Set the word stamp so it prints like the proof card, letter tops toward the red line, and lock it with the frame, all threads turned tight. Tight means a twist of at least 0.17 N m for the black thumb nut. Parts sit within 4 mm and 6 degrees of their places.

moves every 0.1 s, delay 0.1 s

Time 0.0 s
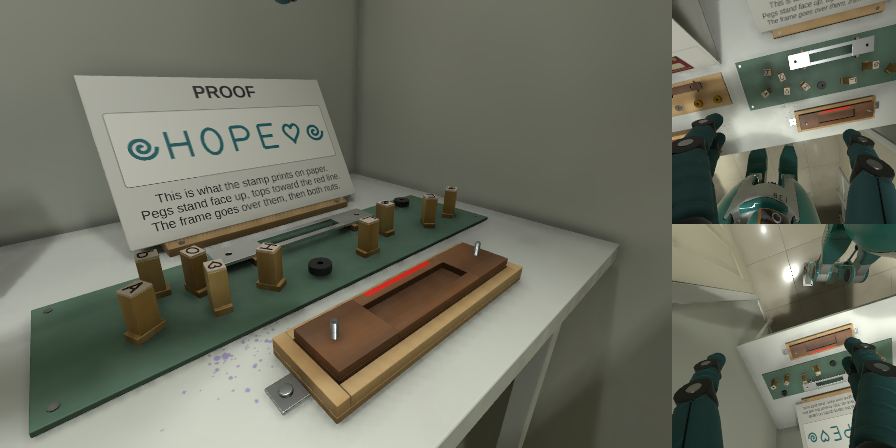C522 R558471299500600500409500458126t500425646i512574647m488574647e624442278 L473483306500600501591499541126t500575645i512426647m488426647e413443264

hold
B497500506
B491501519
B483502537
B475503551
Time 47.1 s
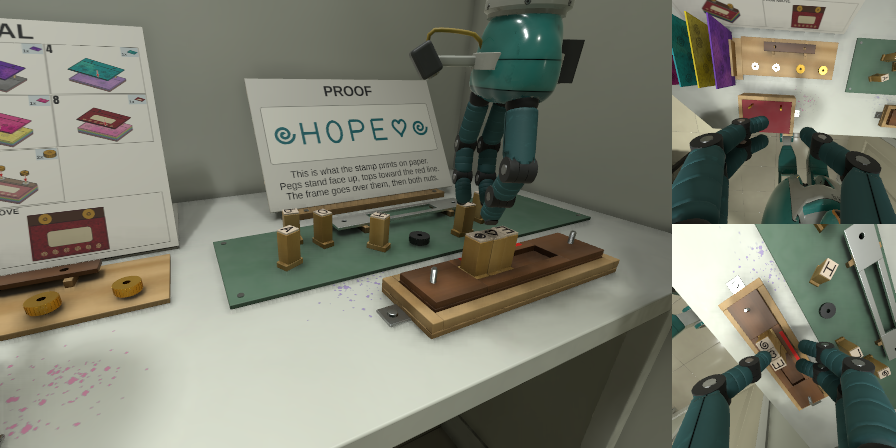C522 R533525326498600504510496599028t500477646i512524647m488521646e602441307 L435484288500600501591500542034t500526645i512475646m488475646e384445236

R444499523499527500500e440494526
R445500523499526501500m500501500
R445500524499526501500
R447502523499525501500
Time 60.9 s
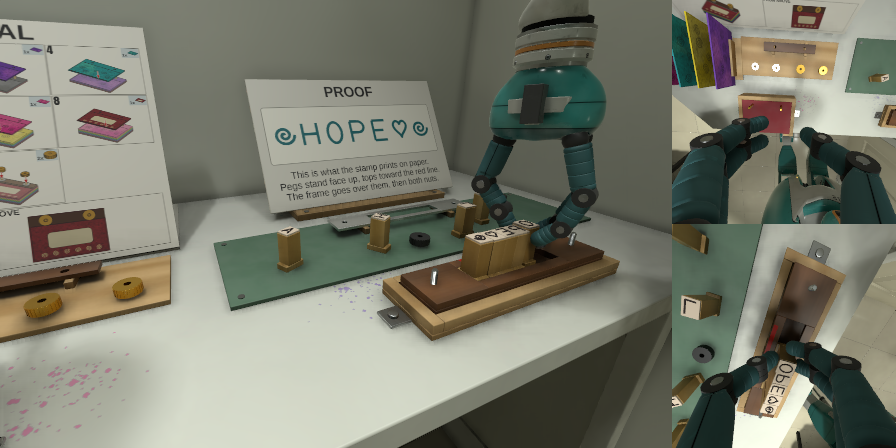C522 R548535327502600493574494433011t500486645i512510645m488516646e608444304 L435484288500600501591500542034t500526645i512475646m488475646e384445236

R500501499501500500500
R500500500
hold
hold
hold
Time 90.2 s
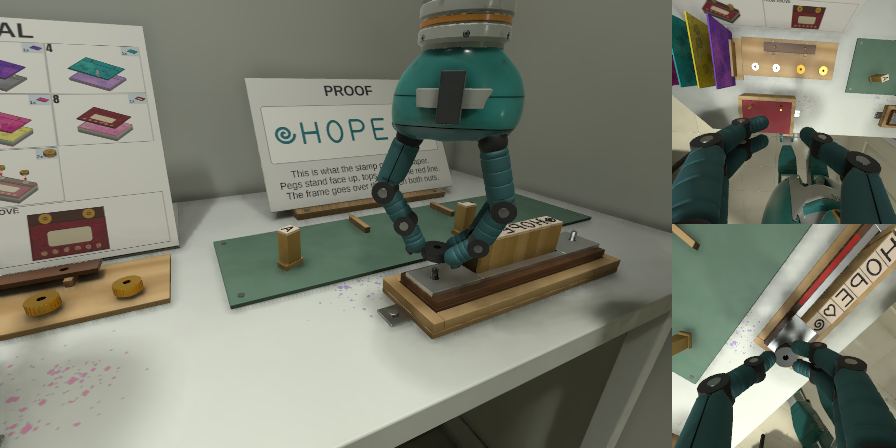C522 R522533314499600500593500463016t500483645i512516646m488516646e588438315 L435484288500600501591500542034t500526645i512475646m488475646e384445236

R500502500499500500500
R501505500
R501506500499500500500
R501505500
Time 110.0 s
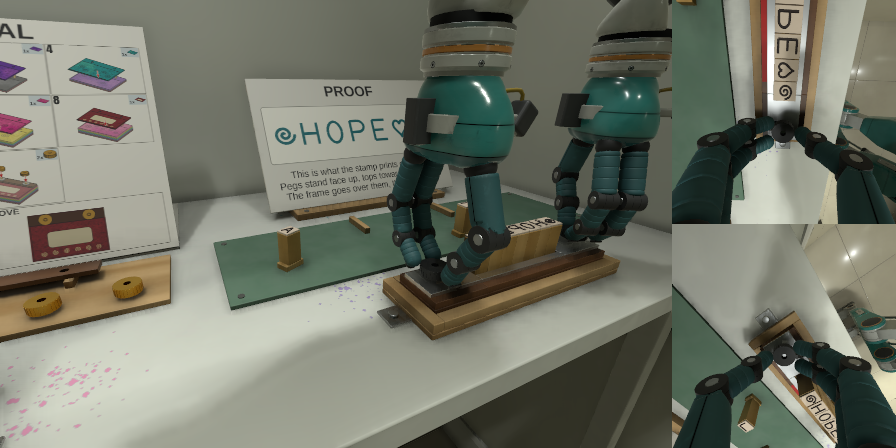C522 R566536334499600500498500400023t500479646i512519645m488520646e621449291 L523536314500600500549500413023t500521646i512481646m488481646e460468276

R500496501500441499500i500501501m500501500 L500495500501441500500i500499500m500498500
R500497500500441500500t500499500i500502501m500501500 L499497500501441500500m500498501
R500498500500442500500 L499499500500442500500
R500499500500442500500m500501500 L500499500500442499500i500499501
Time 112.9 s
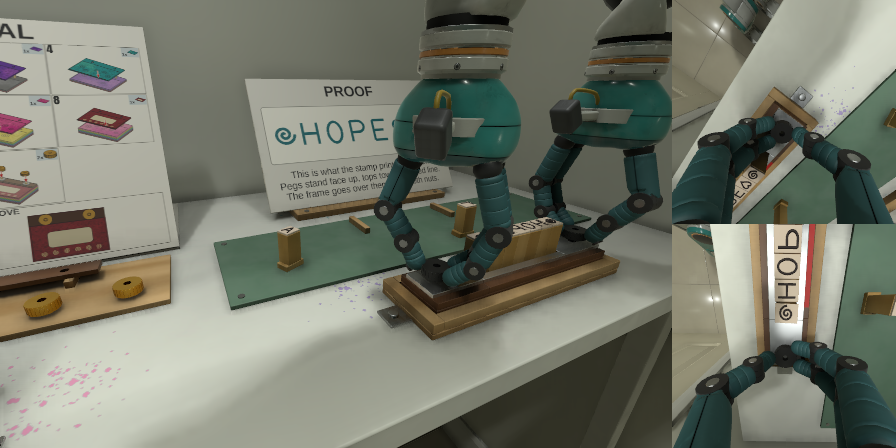C522 R567537334499600499456500590017t500482644i512515646m488517646e621450292 L523536315500600501416500554017t500517645i512482646m488484646e460463276

R500499500500557500500t500506498 L500500500500557500500m500504499
R500499500500558500500i500495499m500495499 L500500500499558500500t500495498m500505499
R500500500500558500500t500506498 L500500500500559500500t500494498
R500500501500559500500t500507498 L500500499500559500500t500493498i500504499
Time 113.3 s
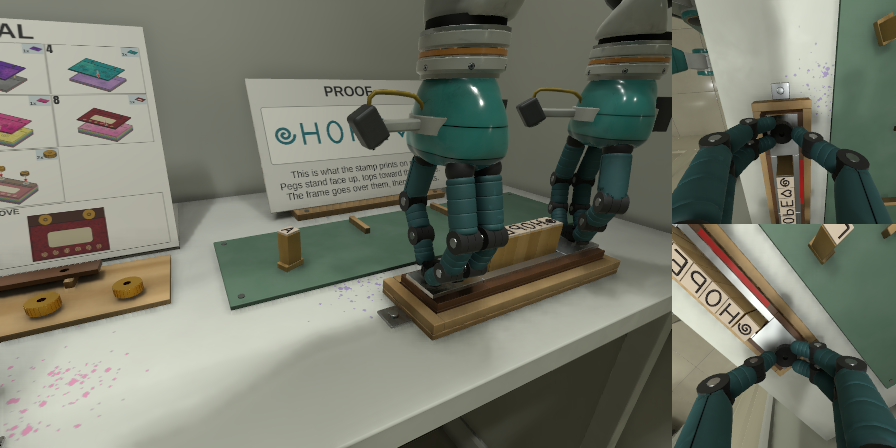C522 R566537334499600499535501594016t500483644i512515646m488516646e621450291 L523536315501600500480500598016t500517645i512483646m488484646e460465276

R500500501500559500500 L500500499500559500500t500494498
R500500500500559500500 L500500500500558501500
R501500500500559500500 L499500500500559501500t500495498i500501500m500503499
R501500500500558500500 L499500499500559500500m500502499
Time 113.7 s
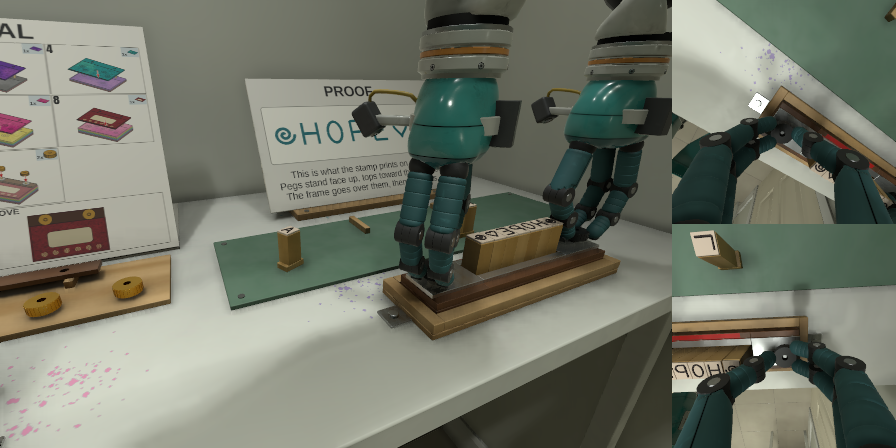C522 R566537334499600500595501532016t500483645i512515646m488516646e621450291 L523536315501600500563500577015t500517645i512484646m488485646e460466276

R501500500500559500500t500507498i500497499m500497499 L499500499500558500500t500496499
R501500500500559500500t500506498 L499500500500558500500
R501500500500558500500 L499500500500559500500i500501500m500501500
R501500500500558500500i500498499 L499500499500559500500
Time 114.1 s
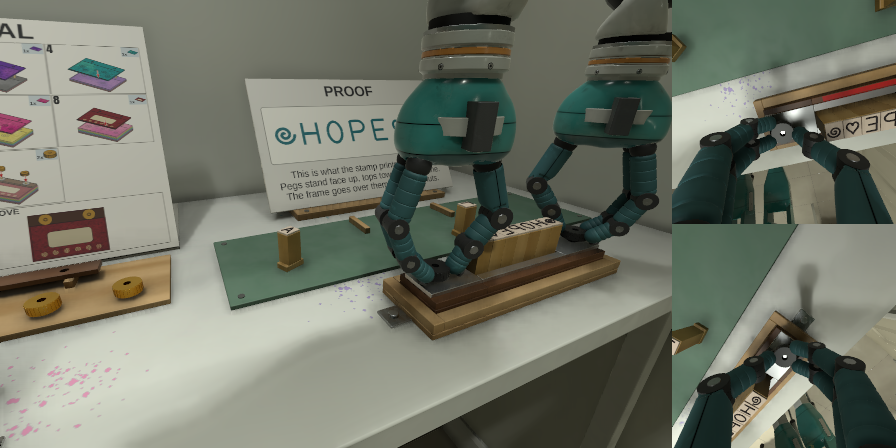C522 R566537334499600501585501448016t500482645i512514646m488516646e621450291 L523536315500600500600500501016t500517646i512484646m488485646e460467276

R501500500500559500500 L499500500500558500500i500500499
R501500499499559500500m500498499 L499501500500558500500t500497499i500500499
R500500499499559500500 L499501500500559500500i500499500m500501500
R500500499499555500500 L499500500500555500500
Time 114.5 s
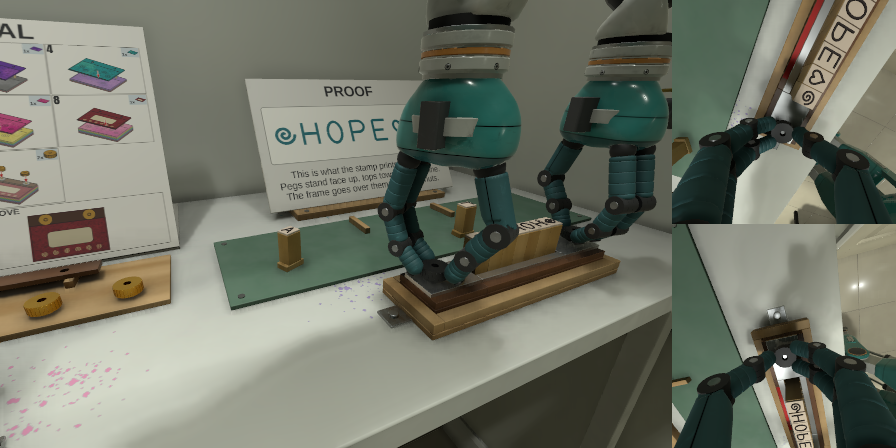C522 R566537334499600501515501401016t500482645i512515646m488516646e621451291 L523536314500600500565500424016t500517646i512483646m488485646e459468276

R500500499500534500500i500497499m500496499 L500500500501534500500t500496498i500501500m500501499
R500500499500512500500 L500500501501512500500
L500500501500502500500
Lt500495499i500502500m500502500
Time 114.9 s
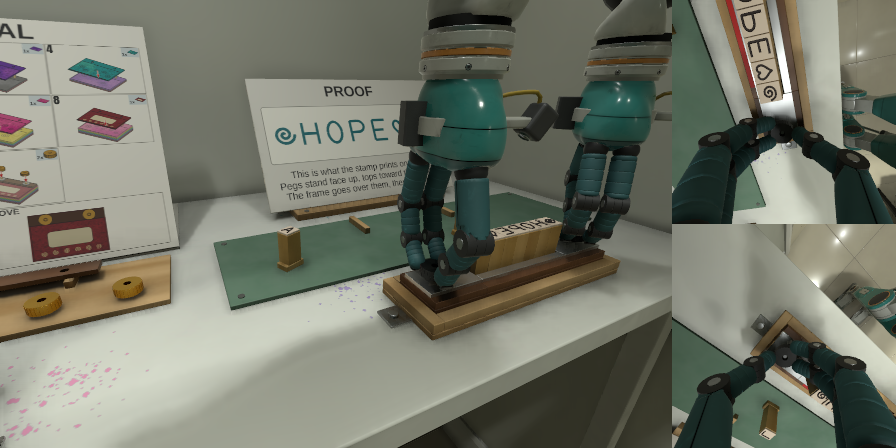C522 R567537334500600501463501407016t500482645i512515646m488516646e621451291 L523536314500600501517501401016t500517645i512483646m488485646e459468276

Lt500493498i500503499m500503499
Rt500505498i500498499m500497499 Lt500494498
R500500500500498500500t500502500i500499500m500499500 L500500501500498500500t500498499i500501499m500501499
R500500500500495500500t500499500i500501500m500501500 L500500501500495500500t500501500i500499500m500499500
R500499500500487500500t500498500i500502500m500502500 L500499500500488500500t500502500i500497500m500497500
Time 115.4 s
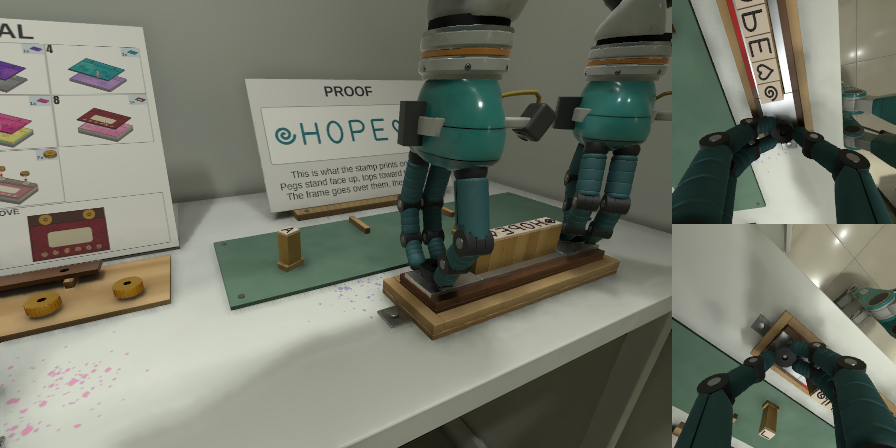C522 R567537335500600501465501407017t500482645i512515646m488516646e621451292 L523536314500600500519500402016t500518645i512484646m488485646e459468276

R500498500500478500500t500497500i500504500m500504500 L500499500500480500500t500503499i500495500m500496500
R501497500500462500500t500497500 L500497500500464500500m500496500
R501496500500449500500 L500496500500449500500t500502500i500498500
R500495500500443499500i500503500 L500495500500443500500
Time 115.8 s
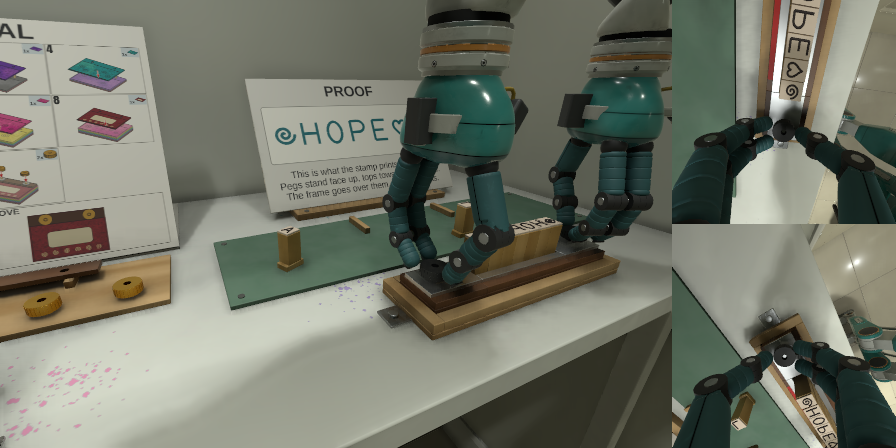C522 R567536334500600501508501400024t500479645i512519646m488520646e622450291 L523535314500600500557500418024t500521645i512479646m488481646e459468276

R500496500500442499500t500499500m500501500 L499495500500442500500t500502500m500498500
R500497500500441500500i500502500m500502500 L499497500500442500500t500501500i500499501
R500498501500441500500t500499500 L500498500500442500500t500501500
R500500500500441500500i500501500 L500499500500441500500
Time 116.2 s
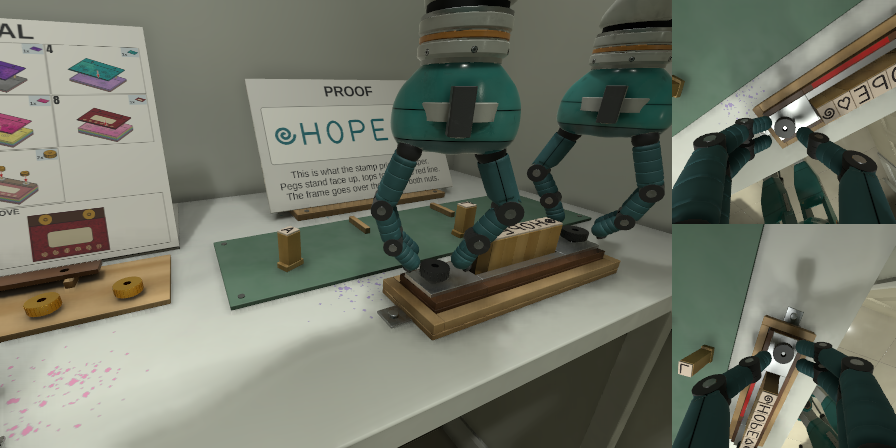C522 R567534334499600501582501443027t500478645i512521646m488521646e622450290 L523534314500600500600500491027t500522645i512479646m488479646e459466276

R500500500500442500500 L500500500500441500500
R500500500500442500500 L500500500500441500500
R500500500500442500500 L499500500500442500500
R500500499500441500500 L499500501500442500500
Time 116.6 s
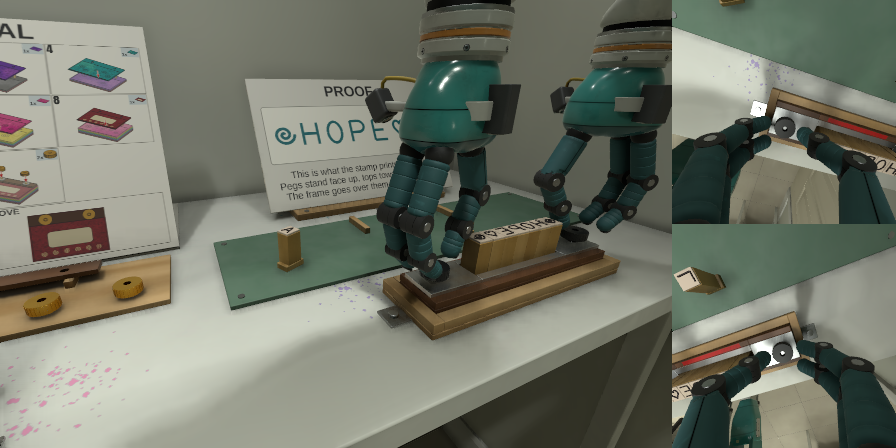C522 R567534335499600500597501526028t500477645i512522646m488522646e622450290 L523534314501600500570499571027t500523645i512478647m488479646e459465276

R500500499500441499500 L500500501500441500500
R500501500500441499500 L500501500500441500500
R500502500500441500500 L500503500500441500500
R500503500500442500500 L500504500500442500500
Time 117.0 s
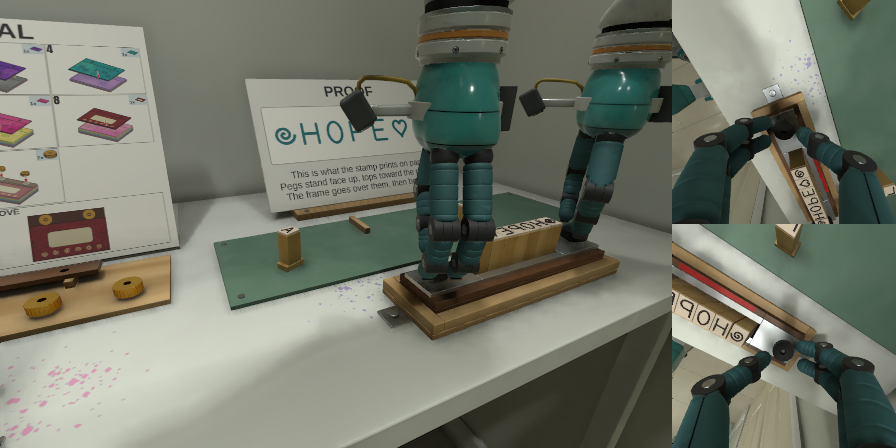C522 R567534334499600500541500591028t500477645i512522646m488522646e622450291 L523534315501600500490500599027t500523645i512478647m488479646e459464276

R500504500500442500500 L501504500500442500500
R499505499500441500500 L501504500500441500500
R499505500500445500500 L501504500500445500500
R500503500500466500500 L500503500500466500500
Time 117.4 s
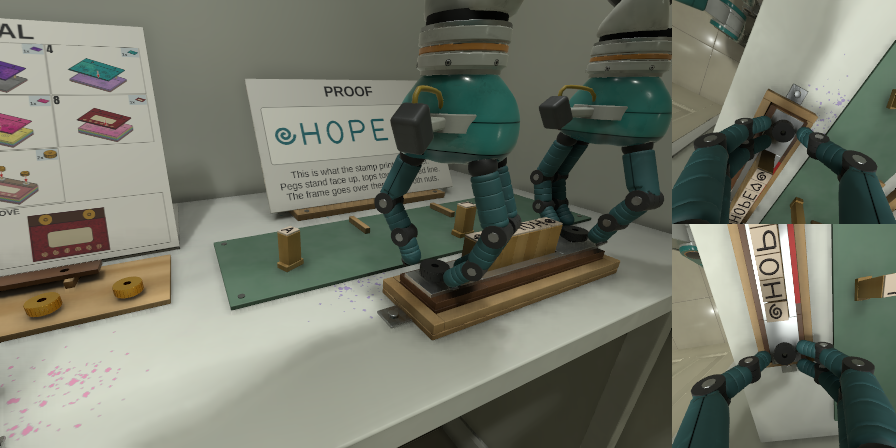C522 R567536334499600500457500590028t500477645i512522646m488522646e622451291 L523536315500600501417500556027t500523645i512478647m488479646e460463276

R500501500500488500500 L500501500500488500500
hold
hold
R500500500500501500500t500504500i500497500m500497500 L500500500500501500500t500497500i500504500m500503500
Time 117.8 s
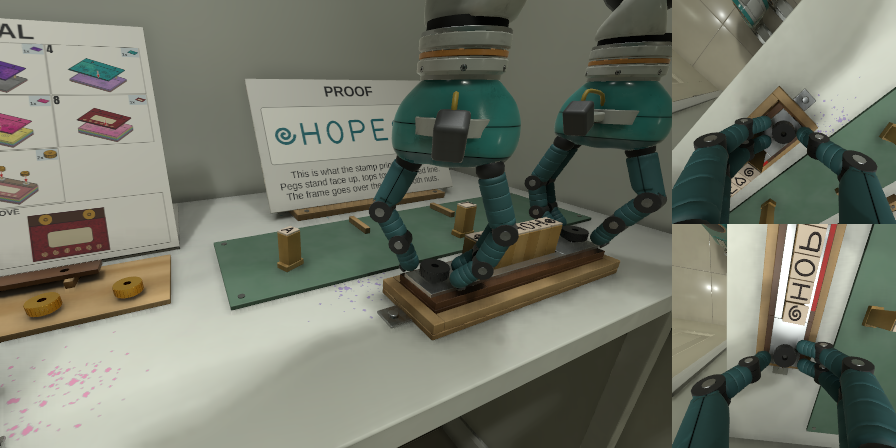C522 R567537334499600500439500580028t500477645i512522646m488522646e622452291 L523536315500600501408500538027t500523645i512478647m488479646e460463276

R500500500500502500500t500505500i500496500m500496500 L500500500500502500500t500496500i500505500
R500500500500503500500t500505500 L500500500500503500500t500496500i500505500m500504500
R500500500500505500500i500496500m500496500 L500500500500505500500t500496500m500504500
R500500500500512500500t500502499i500499500m500499500 L500500500500510500500t500498499i500501499m500501500
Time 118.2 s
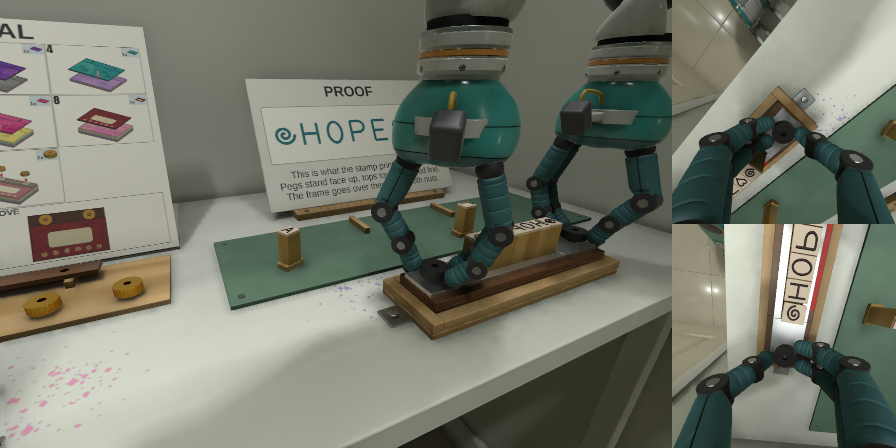C522 R567537334499600500442500582021t500481646i512518646m488519646e622452291 L523536315500600501409500541020t500520645i512483647m488482646e460463276

R500500500500521500500t500505498i500498499m500498499 L500500500500518500500t500495498i500503498m500502499
R500500500500536500500t500508496i500496498m500496498 L500500500499535500500t500494497i500504498m500502499
R499499500500550500500t500507497 L501500500499550500500t500493498i500505499m500504499
R499499501500557500500t500507498i500496499m500495499 L501500500500557500500
